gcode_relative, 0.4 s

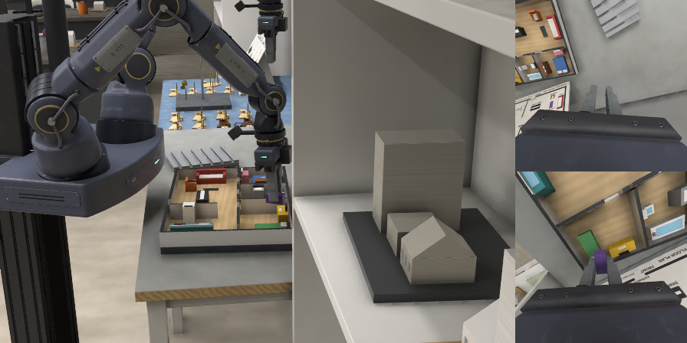R 510 -47 114, 7 -1 -100, 7 100 0, 19. L 387 431 335, 0 0 -100, 0 100 0, 16. Base. Camera 867 -1549 709, -24 91 -33, 97 25 -2

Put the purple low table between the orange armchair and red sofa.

T1 G91 G1 X-31.6 Y32.0 Z0.2 A0.0 B-0.1 C28.2 S0.0
